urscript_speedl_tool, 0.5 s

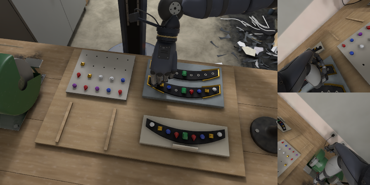R -326 243 410, 0 100 0, 0 0 -100, 96, tips 15 -12 123, 21 106 124, 4 106 125, -13 107 122, -28 104 102. L 55 532 353, -1 100 -3, 16 3 99, 2, tips 17 -34 106, 18 -58 108, 6 -44 67, -9 -41 60, -21 -41 54. Camera 585, 0 87 50, 100 0 0

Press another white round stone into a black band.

speedl(in_tool([0.000, 0.000, 0.000, 0.00, 0.00, 0.00]), a=5) # right
rq_move(0) # right
set_thumb([0.000, 0.000, 0.000]) # right
set_index([0.000, 0.000, 0.000]) # right
set_middle([0.000, 0.000, 0.000]) # right
set_ring([0.000, 0.000, 0.000]) # right
set_little([0.000, 0.000, 0.000]) # right
speedl(in_tool([0.001, 0.002, 0.036, 0.00, 0.00, 0.02]), a=5) # left
rq_move(255) # left
set_thumb([0.000, 0.000, 0.000]) # left
set_index([0.000, 0.000, 0.000]) # left
set_middle([0.000, 0.000, 0.000]) # left
set_ring([0.000, 0.000, 0.000]) # left
set_little([0.000, 0.000, 0.000]) # left
